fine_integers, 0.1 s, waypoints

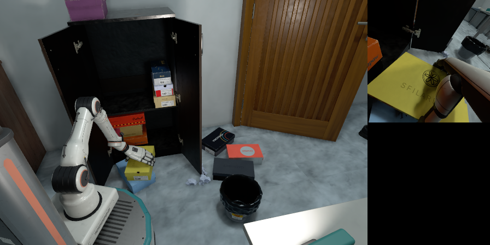R 648 1 156, 19 11 -98, 23 -97 -6, 136, tips 21 -35 163, 30 168 165, 6 164 169, -18 164 164, -40 166 131. Base. Camera -456 -646 1315, 80 21 -56, 23 -97 -5
64844,106,15604,-30190,-3417,-3117,13630,2130,-3536,16350,3023,16788,16480,582,16409,16894,-1755,16407,16379,-4029,16632,13051,0,0,0

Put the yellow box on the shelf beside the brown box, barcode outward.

64816,174,15547,-30190,-3556,-3029,13621,2122,-2581,16766,2973,15840,16987,582,16258,16846,-1760,16109,16571,-4028,16077,13656,40,-5,1
